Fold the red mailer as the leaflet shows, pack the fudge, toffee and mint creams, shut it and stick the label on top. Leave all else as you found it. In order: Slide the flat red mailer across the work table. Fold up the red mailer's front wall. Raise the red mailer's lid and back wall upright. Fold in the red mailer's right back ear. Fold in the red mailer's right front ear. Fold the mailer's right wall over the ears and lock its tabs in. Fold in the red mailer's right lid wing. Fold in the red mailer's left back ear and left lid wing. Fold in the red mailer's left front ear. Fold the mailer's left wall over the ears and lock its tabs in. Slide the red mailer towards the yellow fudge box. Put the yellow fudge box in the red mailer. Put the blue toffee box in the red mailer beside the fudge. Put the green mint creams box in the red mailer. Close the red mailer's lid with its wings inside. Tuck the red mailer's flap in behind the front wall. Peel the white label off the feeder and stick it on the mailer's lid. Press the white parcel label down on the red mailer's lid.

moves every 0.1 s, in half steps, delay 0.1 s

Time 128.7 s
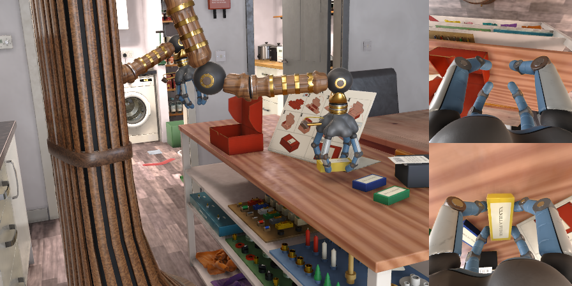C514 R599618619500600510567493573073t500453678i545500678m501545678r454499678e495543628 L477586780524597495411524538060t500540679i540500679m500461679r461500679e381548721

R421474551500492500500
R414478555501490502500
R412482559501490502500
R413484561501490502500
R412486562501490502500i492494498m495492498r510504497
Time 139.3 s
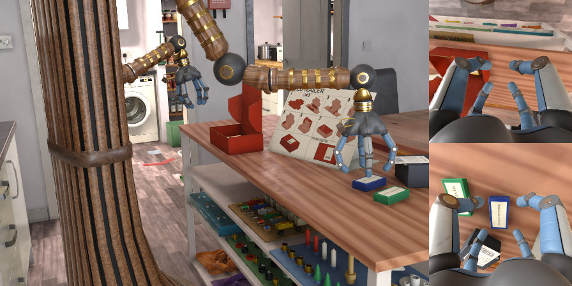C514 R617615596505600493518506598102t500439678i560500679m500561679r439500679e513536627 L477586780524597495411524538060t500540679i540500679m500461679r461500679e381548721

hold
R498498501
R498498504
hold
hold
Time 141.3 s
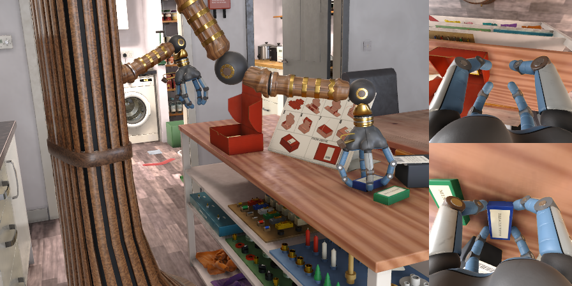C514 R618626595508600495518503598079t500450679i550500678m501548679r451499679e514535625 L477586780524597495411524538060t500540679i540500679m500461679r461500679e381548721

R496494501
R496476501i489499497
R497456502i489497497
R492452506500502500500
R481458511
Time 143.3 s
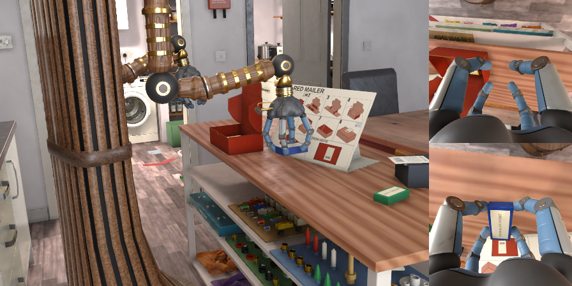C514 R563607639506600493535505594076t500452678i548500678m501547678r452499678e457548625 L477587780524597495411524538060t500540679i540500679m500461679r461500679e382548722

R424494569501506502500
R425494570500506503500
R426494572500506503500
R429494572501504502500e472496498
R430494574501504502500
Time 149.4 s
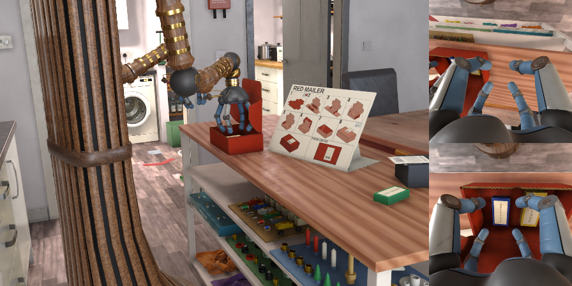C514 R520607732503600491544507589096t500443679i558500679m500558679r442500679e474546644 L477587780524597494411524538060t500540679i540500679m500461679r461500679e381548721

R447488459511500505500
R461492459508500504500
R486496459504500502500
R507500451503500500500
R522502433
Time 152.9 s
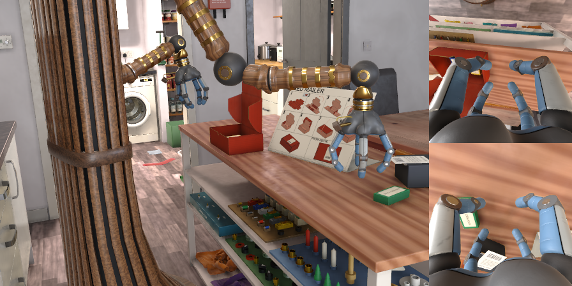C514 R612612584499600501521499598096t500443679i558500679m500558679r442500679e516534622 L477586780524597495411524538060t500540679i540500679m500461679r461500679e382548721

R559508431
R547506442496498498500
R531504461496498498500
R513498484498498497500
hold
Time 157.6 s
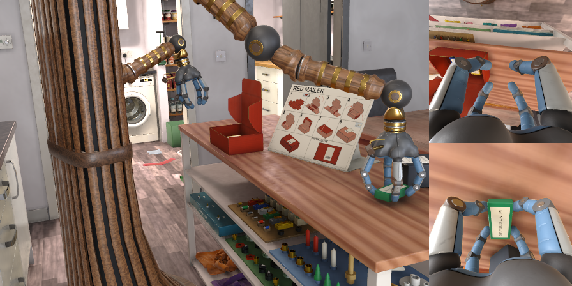C514 R627624567500600500518500598072t500453678i546500678m501545678r454499678e537516607 L477586780524597495411524538060t500540679i540500679m500461679r461500679e381548721

R472464522500502500500
R453472538500504500500
R436478555501506502500
R426480565501506502500
R422484570501506502500
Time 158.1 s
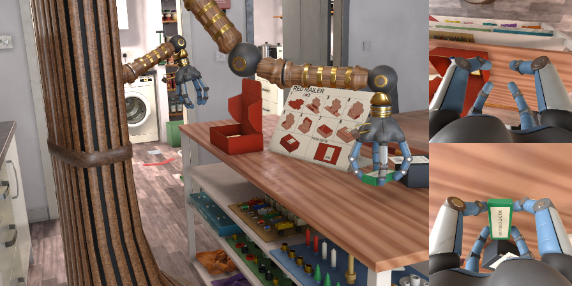C514 R618614575501600500521500598072t500453678i546500678m500545678r454499678e522530617 L477587780524597495411524538060t500540679i540500679m500461679r461500679e382548721

R420486571501506502500
R422488570501506502500i490495497m495491497
R425490570501506502500
R423492571501506502500
R421492572501506502500
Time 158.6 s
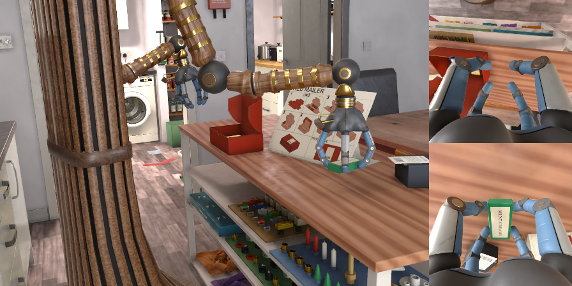C514 R598610594501600499526500597072t500453678i546500678m500545678r454499678e497542626 L477586780524597495411524538060t500540679i540500679m500461679r461500679e382548722

R423492574501506502500
R423492574502506503500
R424494573504506502500t500507498i491494497r509504497
R425494575503506500500
R425494575501506502500
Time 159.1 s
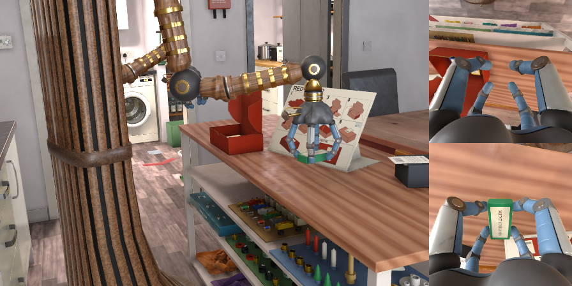C514 R577608615501600500532500595072t500453678i546500678m500545678r454499678e474547627 L477587780524597495411524538060t500540679i540500679m500461679r461500679e382548722

R426494576501506502500
R426494576501506502500
R426496576501504502500
R429496577501504502500
R429496577503506500500
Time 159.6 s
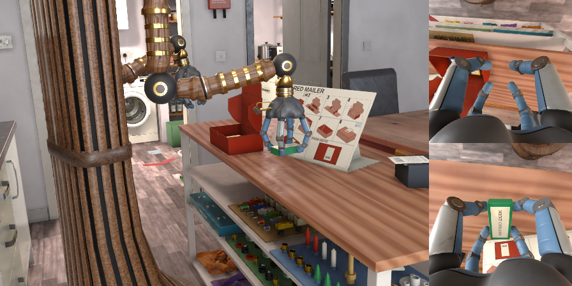C514 R558606635501600499537500593072t500453678i546499678m500545678r454499678e455548624 L477587780524597495411524538060t500540679i540500679m500461679r461500679e382548722

R430496578503506500500
R430496578501504502500
R433494579501504502500
R436496579501504502500m494492497r509505497
R438496583501504502500e481496501
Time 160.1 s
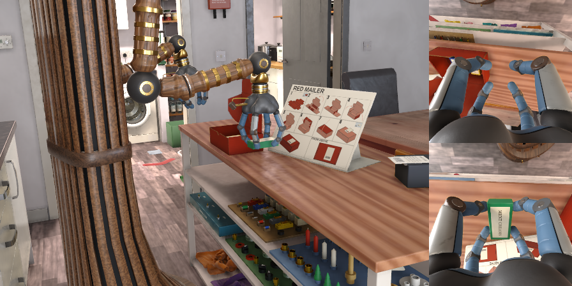C514 R541605655501600499541500591072t500453678i546499678m500545678r454499678e442546621 L477587780524597495411524538060t500540679i540500679m500461679r461500679e382548722

R439496584
R443496586503502500500
R447496588503502500500
R453498589
R461498591
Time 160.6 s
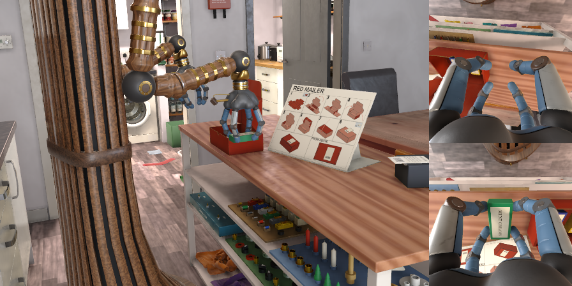C514 R525604679500600500544500590072t500453678i546499678m500545678r454499678e439546621 L477587780524597495411524538060t500540679i540500679m500461679r461500679e382548722

R465498593
R468498596
R468498596
R466498595
R467498589
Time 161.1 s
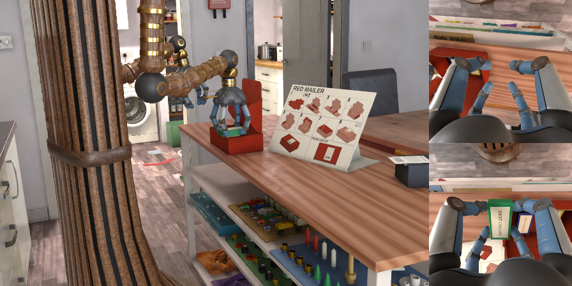C514 R514604708500600500544500590072t500453678i546499678m500545678r454499678e450547627 L477587780524597495411524538060t500540679i540500679m500461679r461500679e382548722

R474498577
R487498572
R509498572
R523498567
R530498557
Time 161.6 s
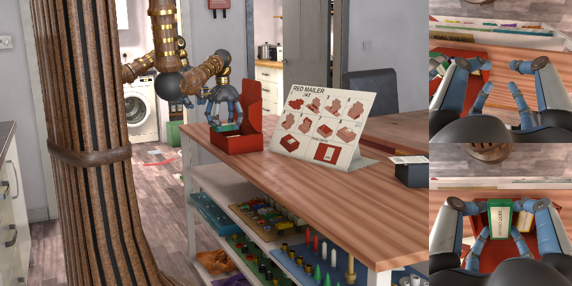C514 R509604728501600500544500590072t500453678i546499678m500545678r454499678e465548637 L477587780524597495411524538060t500540679i540500679m500461679r461500679e382548722

R526498538
R513496515
hold
hold
hold
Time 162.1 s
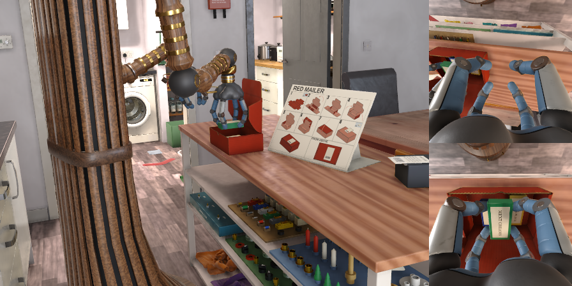C514 R515604739500600500544500590072t500453678i546499678m500545678r454499678e474546644 L477587780524597495411524538060t500540679i540500679m500461679r461500679e381548721

R500500497500502500500
R503502500
R515506507500498500500
R524512513
R520526508
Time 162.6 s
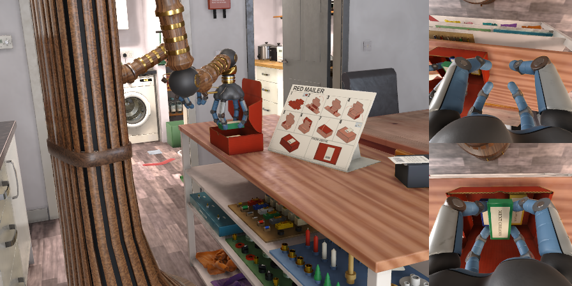C514 R516605740500600500544500590072t500453678i546499678m500545678r454499678e475546644 L477587780524597495411524538060t500540679i540500679m500461679r461500679e382548721

R510538503
R502538499
R499534498
R498530497
R498524497t500505498i493496498m496494498r507503498
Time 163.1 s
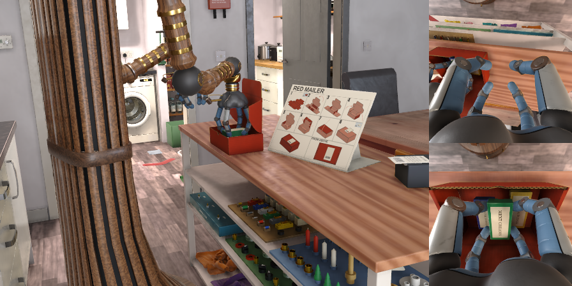C514 R519614742500600500544500590072t500453678i546499678m500545678r454499678e477546646 L477587780524597495411524538060t500540679i540500679m500461679r461500679e381548721

R499512498t500502499i498499499m499498499r502501499
Rt500499500i501500500m500501500r499500500
R499496498t500499500m500501500r499500500
R499494498t500498500i502499500m499502500r498501500
Rt500498500i502499500m499502500r498501500
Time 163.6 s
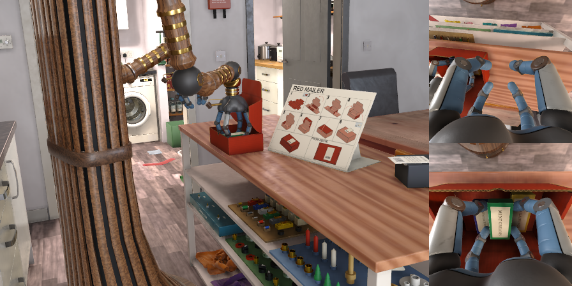C514 R519618742500600500544500590075t500452678i547501678m501546678r452498678e477546646 L477587780524597495411524538060t500540679i540500679m500461679r461500679e382548721

Rt500495500i506499500m499507500r495501500
Rt500494500i506499500m499507500r494501500
Ri505500500m500505500
Rt500499501r498501501
hold
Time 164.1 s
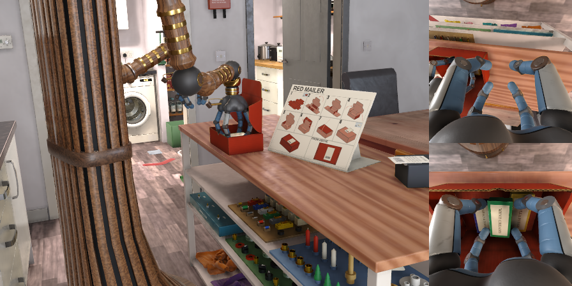C514 R519618742500600500544500590090t500445678i554500678m500554678r446499678e477546646 L477587780524597495411524538060t500540679i540500679m500461679r461500679e382548721

R499500496
R501502494
hold
hold
hold
R499476498
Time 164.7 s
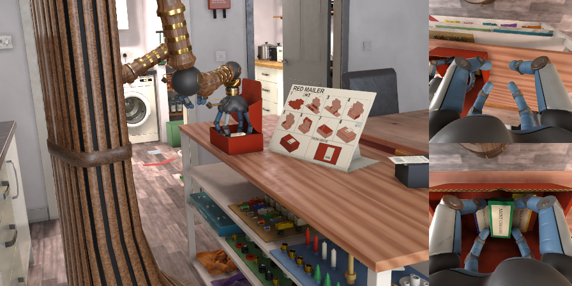C514 R519618741500600500544500590089t500445679i555500678m500554678r445500679e477546646 L477587780524597495411524538060t500540679i540500679m500461679r461500679e382548721

R498454497
R494452495
R488460489
R477470477
R468478461
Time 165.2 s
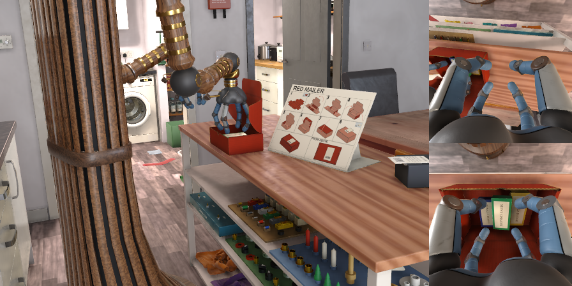C514 R517608740500600501544499590089t500445679i555500678m500554678r445500679e476546645 L477587780524597495411524538060t500540679i540500679m500461679r461500679e382548721

R460484443
R460488430
R475492430
R496496435
R517500427
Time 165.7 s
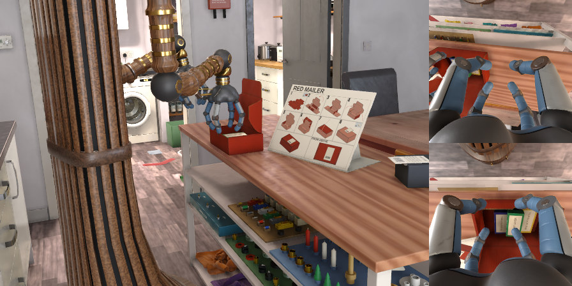C514 R509604724500600501544499590090t500445679i555500678m500554678r445500679e460548634 L476586780524597494411524538060t500540679i540500679m500461679r461500679e382548721

R528502414
R531502405e446496472
R531502402
R530502410
R526500423t500503500i498500501m500498501r503500500
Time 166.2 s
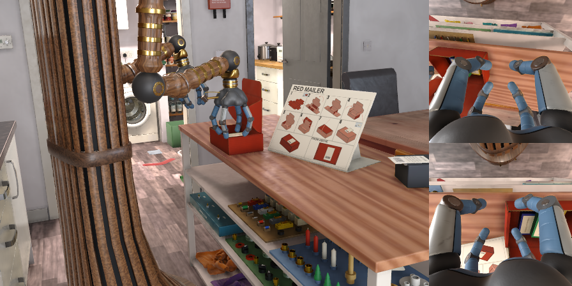C514 R517605700500600501544499590090t500445679i555500678m500554678r445500679e446547625 L477587780524597494411524538060t500540679i540500679m500461679r461500679e382548722

R523496442502500499500t500509500i492500501m500493501r509500500
R521492461509498499500t500513500i488500500m500488500r512500500 L504500502
R528482478520494498500t500511500i487500500m500488500r512500500 L520506515492506496500
R534474486529492496500t500503499i495500499m500494499r505500499 L538512527483514493500
R537470491533490494500t500502500i498500500m500498500r502500500 L554512535477520492500
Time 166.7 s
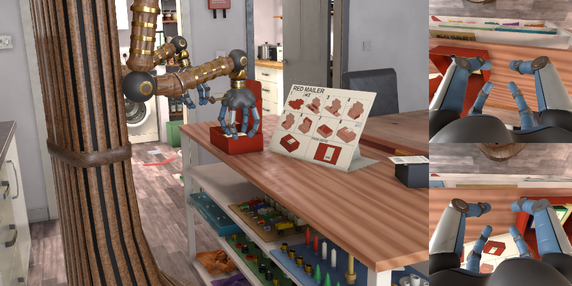C514 R523603689500600509542491591066t500458679i544500679m500544679r457500679e439546621 L479587781525596492412526539060t500540679i540500679m500461679r461500679e384548723

R540468494534490496500i498500499m500498499r502500499e498498487 L565510540476520490500
R542466497534490496500t500505499i493500498m500494498r506500498e509500489 L575508540478520489500
R544464501534488496500t500501500i499500500m500499500r501500500 L581504538479520488500
R552462505531488495500t500503499i496500499m500496499r504500499 L585498533486518488500
R562460515525486494500t500499500i502500501m500501501r498500501 L583492527495514489500
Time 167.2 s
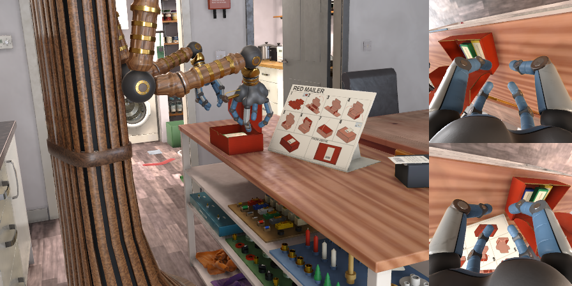C514 R535594689501592540531462587057t500462678i538500678m500538678r462500678e439545620 L498590791530589465424544548060t500540679i540500679m500461679r461500679e408545740

R570460529517488493500i501500501 L582482516499512488500
R572464540510490493500t500498501m500502501 L581472507502510489500
R560472543504492495500 L568468499503506493500
R544480538501494494500 L548470495502504496500
R519488521 L524482496
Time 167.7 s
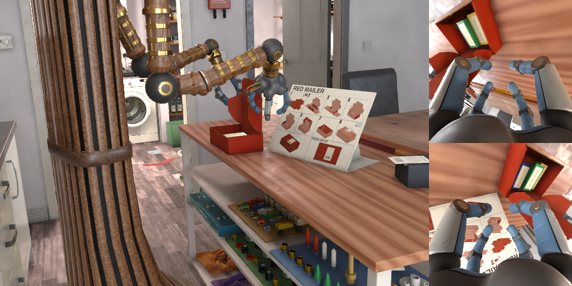C514 R554584699501585553519448583060t500460679i540500679m500539679r460500678e457548626 L522584795533585459434552555060t500540679i540500679m500461679r461500679e424538750

R502494506
hold
hold
R499500498
hold
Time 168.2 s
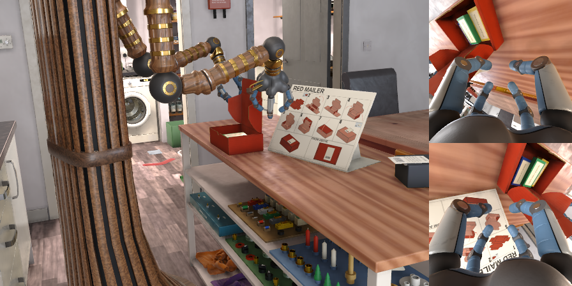C514 R556583701502585553518448583060t500460679i540500679m500540679r460500678e460548627 L524583795533585459435552555060t500540679i540500679m500461679r461500679e426537751

hold
R500500500 L497498502
L496498501
hold
hold
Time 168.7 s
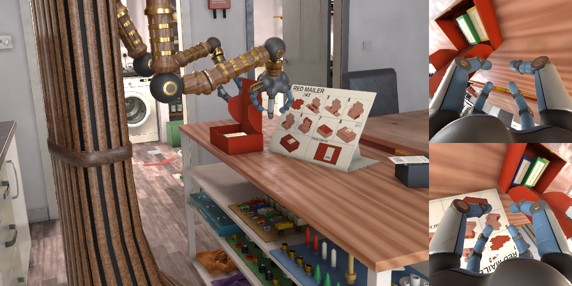C514 R556583701502585553518448583060t500460679i540500679m500540679r460500678e460548627 L524583795533585459435552555060t500540679i540500679m500461679r461500679e426537751

hold
R491498519500496500500 L505496479500504500500
R484496540500494500500 L513494459500506500500
R482494547500494500500 L516496450500506500500
R480494548500494500500 L516496450500506500500
R481496545500494500500 L513496452502506499500
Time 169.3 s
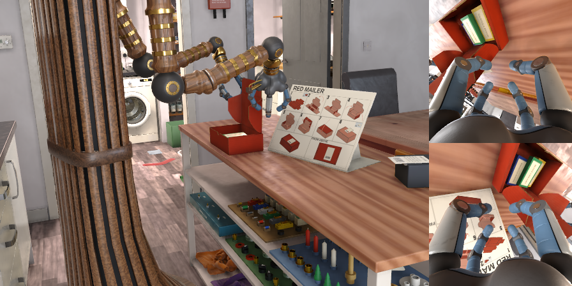C514 R554583707500585553516448584060t500460679i540500679m500540679r460500678e462548629 L526583789532585458436552557060t500540679i540500679m500461679r461500679e426538749

R480496541500494500500 L511496456
R480498527 L500498466
R476500512502502499500 L486500473
R468504500502504499500i501501500 L473504480497498500500i501499501
R462508495502504499500 L466508483499496498500i502498501
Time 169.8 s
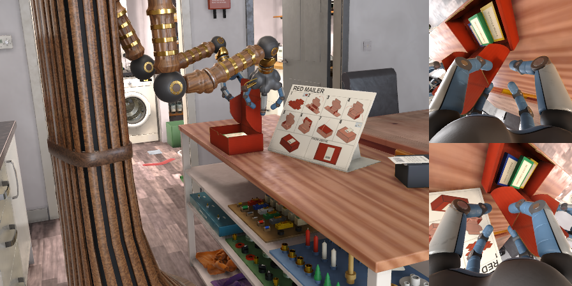C514 R549582717498585552513448585060t500460679i539499679m500540679r460500678e462548629 L527582778531585458438551559060t500540679i538501678m500461679r461500679e423540745

R461514490502504499500i502502500 L464514484500494497500
R465518488503506498500i502502501 L465520485499494496500i502498501
R468522489502506496500i502502501 L469524487498494497500
R470524489502506496500 L470526489499496498500
R473528490 L471528491
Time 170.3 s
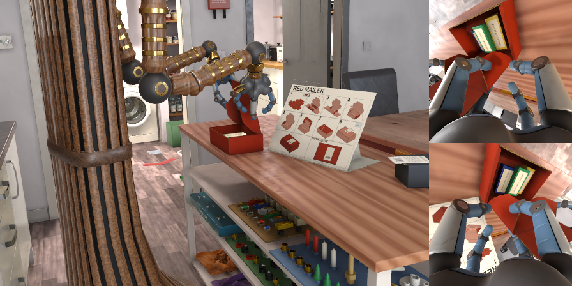C514 R539587715502584554515447583060t500460679i540500679m500540679r460500678e450547624 L519587774535584459436554556061t500540679i539500679m499459679r461500679e413544739

R476530490500500500500 L475530493
R479530491496494505500 L477532494501506504500m502502500
R482532488492488510500 L478532496501512512500
R486538488488482514500i501500500m501499500 L482538498501518519500m503503500
R489540488484476516500 L487540502503524522500m503504499
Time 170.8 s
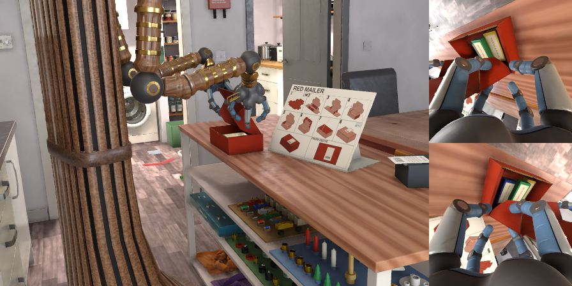C514 R533595712498585552514449585061t500460679i540501679m500540679r460500678e446547621 L512595772531585458437551558062t500540679i540500679m499458679r461500679e409545737

R495538489483474517500 L489538505504526524500
R499536491483474517500m500499500 L492536506506526525500m501505499
R500536493482474515500i499500500 L494538502504526524500
R495532493482480513500t500497500i502500500m500502500r497500501 L496538501505522521500i500501499m499505498
R482502495484498502500t500492500i507500500m500509500r492500501 L496524501504512512500m499505498
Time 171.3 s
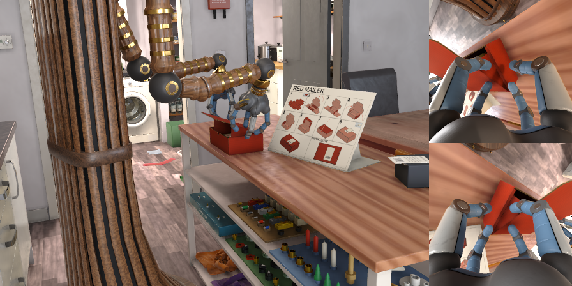C514 R531606709474590535500463593060t500460679i541500679m500540679r460500678e461548629 L509606773502590456443537573062t500540679i540499679m502459680r461500679e422540744

R470468499488518489500t500487500i513500500m500514500r487500500 L496506501503504505500i499501500
R458454503487528485500t500484500i516500500m500517500r483500500 Lm498504499
R456456507487532485500t500483500i518500500m500518500r482500500 L494498499502500499500
R460466513488532486500t500483500i518500500m500518500r482500500 L497500500m499503500
R463478516488532489500t500487500i514500500m500514500r486500500
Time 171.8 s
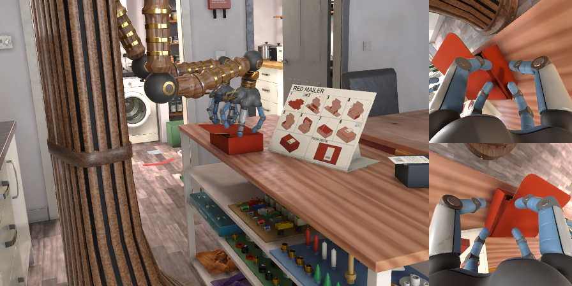C514 R524600709485595526512476596098t500441679i558500679m500558679r442500679e455548625 L508609773494590458445532577059t500540679i540500679m500462678r461500679e425539746

R462490522487532492500
R461498525489534491500 Lm499502500
R459498529490534492500 Lm498501500
R455498534490534492500
R456498541488532494500 Lm497500500
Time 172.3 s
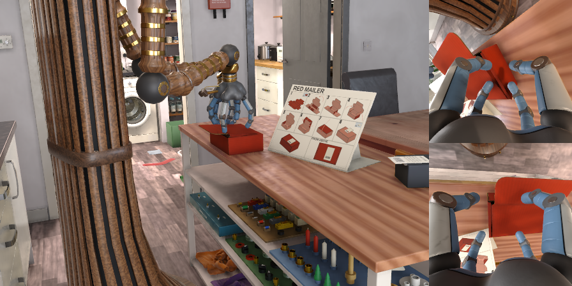C514 R514598715500599517541485590124t500428679i572500679m500572679r428500679e450547623 L508609774494590457445533577058t500540679i539500679m501462679r461500679e425539746

R458500544489532495500
R462500546492532496500
R467498540493528497500 Lm498500500
R479498522497516500500 Lm498499500
R492498506
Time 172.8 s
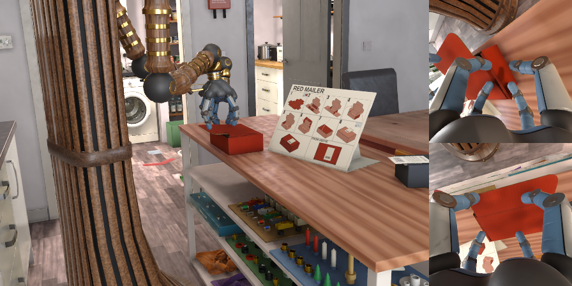C514 R505598726509599506564490576125t500428679i572500679m500572679r428500679e456548629 L508609774494590458445533577059t500540679i539500679m501462679r461500679e425539746

Lm497499500
hold
hold
Lm499499500
hold
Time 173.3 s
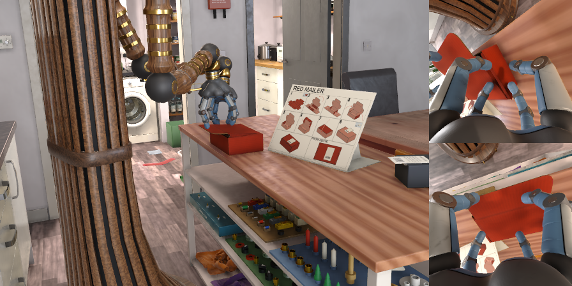C514 R503598728509599505567490573125t500428679i572500679m500572679r428500679e456548630 L508609774494590458445533577060t500540679i539500679m499461678r461500679e425539746

hold
hold
R495508496
R495516496 L500498497500498500500m500499501
R495520496500500497500 L510494503498486497500
R493520497502500496500 L520488511495472493500
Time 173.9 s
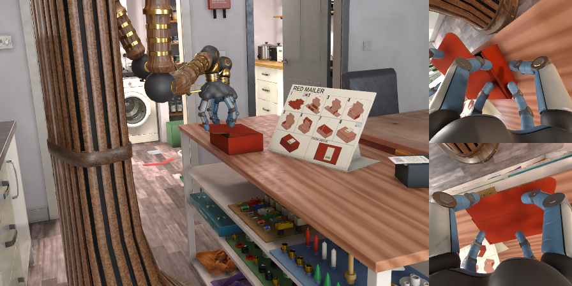C514 R503600727509599505567490573125t500428679i572500679m500572679r428500679e456548629 L509609774495590457444533576060t500540679i539500679m500460679r461500679e425539746

R492520496504500495500 L526486513494466492500
R491520494504500495500i501499500 L532486514495466493500m501501500
R494516495503500493500 L542488514497470495500
R495512496504500492500 L558492516498476494500
R495512496506498491500 L575500513499484496500
